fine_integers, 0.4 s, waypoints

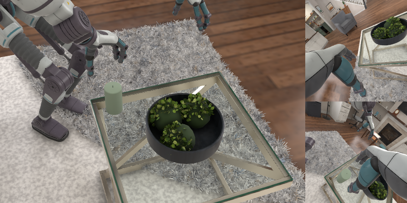R 517 -262 830, 0 0 -100, 35 94 0, 96, tips 21 0 154, 30 116 155, 6 116 155. L 651 166 795, 0 0 -100, -95 30 0, 119, tips 22 14 152, 30 -130 154, 6 -130 154. Camera 1083 -1089 1692, -29 63 -72, 90 44 2
51700,-26189,83001,-5506,-30887,45,9589,2139,-39,15355,2968,11612,15455,619,11569,15480,65112,16609,79505,-18541,25333,28,11900,2153,1357,15193,2990,-12967,15357,580,-13018,15446

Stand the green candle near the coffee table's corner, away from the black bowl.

done
